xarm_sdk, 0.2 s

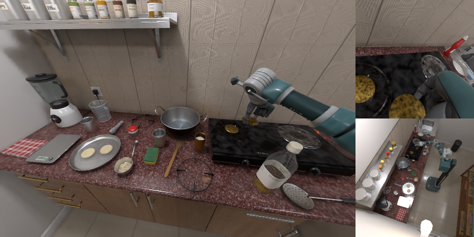R 626 -301 1107, 3 2 -100, 58 -82 0, 42, tips 17 7 124, 15 83 125, 6 45 63, -10 43 56, -22 41 51. Base. Head 5 35. Camera 142 4 1431, 81 7 -58, 9 -100 0
arm.set_servo_cartesian([626.3, -300.6, 1107.0, -179.9, -1.9, 35.2])
arm.set_gripper_position(370)
arm.move_thumb(16.5, 6.9, 124.3)
arm.move_index(14.7, 82.9, 125.2)
arm.move_middle(6.4, 44.7, 63.1)
arm.move_ring(-10.5, 42.9, 56.0)
arm.move_little(-21.9, 41.5, 51.2)
base.move(0.0, 0.0, 0.0)
head.move(5.0, 35.0)

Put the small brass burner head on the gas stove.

arm.set_servo_cartesian([626.3, -300.6, 1107.5, -179.9, -1.9, 35.2])
arm.set_gripper_position(236)
arm.move_thumb(15.5, 27.9, 122.3)
arm.move_index(17.0, 62.8, 123.1)
arm.move_middle(6.4, 44.7, 63.0)
arm.move_ring(-10.3, 42.3, 56.1)
arm.move_little(-21.2, 40.7, 51.3)
base.move(-0.2, -43.3, 2.5)
head.move(4.8, 35.0)
